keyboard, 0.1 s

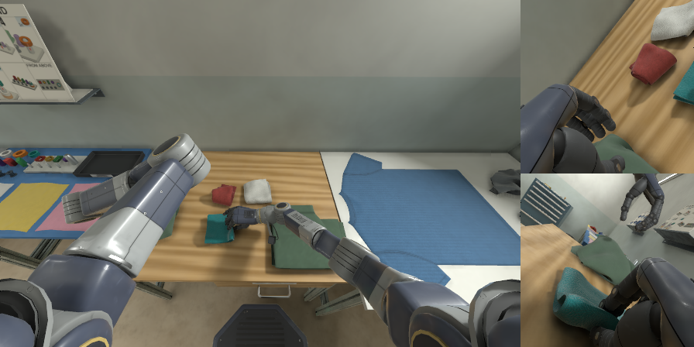R -127 734 341, -62 79 0, -79 -62 1, 6, tips 15 27 123, 20 48 125, 5 49 126, -13 48 122, -28 85 110. L -366 592 349, 3 100 8, -42 9 -90, 30, tips 14 -25 124, 21 -69 125, 4 -69 125, -13 -70 122, -28 -72 109. Base. Head 0 49. Camera 887, 0 75 66, 100 0 0

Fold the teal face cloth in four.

R> z22 thumb -1 -12 2 index 0 12 1 middle 0 9 1 ring 0 7 0 little 0 -2 0
